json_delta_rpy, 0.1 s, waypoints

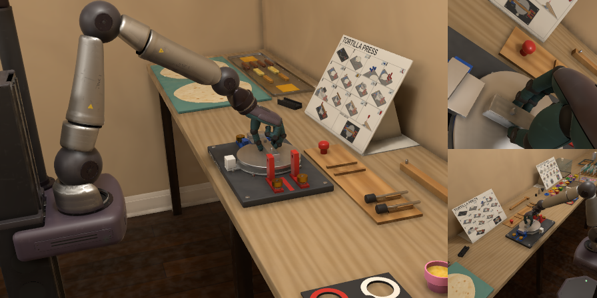R 576 80 68, 0 1 -100, 100 -4 0, 20, tips 15 27 124, 24 62 126, 7 63 126, -10 43 56, -22 42 50. Base. Camera 122 -1322 682, 21 90 -39, 96 -25 -7

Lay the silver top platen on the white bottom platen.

{"arm": {"position": {"x": -0.3, "y": -1.9, "z": -10.0}, "rotation": {"roll": -0.1, "pitch": -0.3, "yaw": 0.0}, "grip": 0.06, "thumb": {"thumb_x": 4.2, "thumb_y": 26.2, "thumb_z": -9.1}, "index": {"index_x": -2.8, "index_y": -15.3, "index_z": -5.4}, "middle": {"middle_x": -0.9, "middle_y": -11.1, "middle_z": -4.8}, "ring": {"ring_x": 0.6, "ring_y": -1.3, "ring_z": 0.4}, "little": {"little_x": 0.7, "little_y": -0.8, "little_z": 0.4}}, "base": {"forward": -0.3, "left": 0.7, "turn_left": 0.0}}
